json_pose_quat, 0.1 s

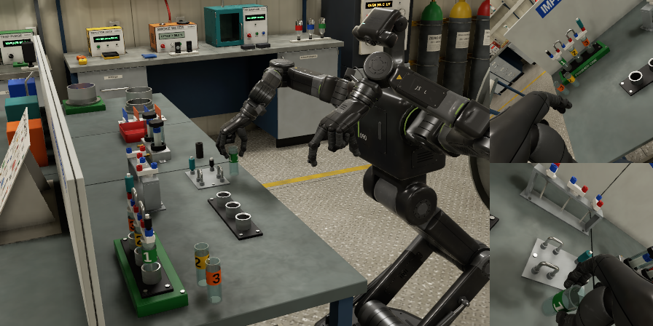R 423 -304 78, 0 0 -100, 97 -26 0, 34, tips 16 21 124, 24 69 126, 6 71 125, -10 40 66, -22 39 60. L 378 275 255, 0 0 -100, -100 0 0, 96, tips 15 12 123, 23 -106 124, 6 -106 125, -10 -40 66, -21 -39 59. Base. Camera 1008 1321 706, -34 -87 -36, -93 37 -3
{"right": {"position": [0.423, -0.304, 0.078], "rotation": [0.001, 0.793, 0.609, 0.000], "gripper": 0.034, "thumb": [0.016, 0.021, 0.124], "index": [0.024, 0.069, 0.126], "middle": [0.006, 0.071, 0.125], "ring": [-0.010, 0.040, 0.066], "little": [-0.022, 0.039, 0.060]}, "left": {"position": [0.378, 0.275, 0.255], "rotation": [0.002, 0.707, -0.707, -0.001], "gripper": 0.096, "thumb": [0.015, 0.012, 0.123], "index": [0.023, -0.106, 0.124], "middle": [0.006, -0.106, 0.125], "ring": [-0.010, -0.040, 0.066], "little": [-0.021, -0.039, 0.059]}, "base": [0.000, 0.000, 0.000]}

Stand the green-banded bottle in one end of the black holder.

{"right": {"position": [0.423, -0.304, 0.079], "gripper": 0.026, "thumb": [0.015, 0.025, 0.124], "index": [0.024, 0.064, 0.126], "middle": [0.006, 0.066, 0.125], "little": [-0.021, 0.039, 0.060]}, "left": {"position": [0.377, 0.275, 0.256], "middle": [0.005, -0.106, 0.125]}}
